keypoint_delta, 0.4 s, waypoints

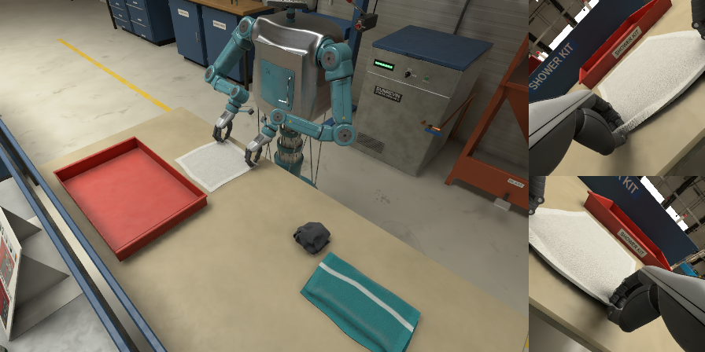R -189 842 1196, -6 100 -5, -75 -7 -66, 6, tips 16 41 120, 21 60 123, 4 63 123. L -41 841 1025, -6 100 -5, 75 7 66, 5, tips 16 -41 121, 21 -59 123, 5 -63 123. Base. Camera 1675, 0 67 74, 100 -1 0

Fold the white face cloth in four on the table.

R497502499494499493503499501t500506499i500495499m500497500 L498502498495500495503500502t500494498i500507498m500505500
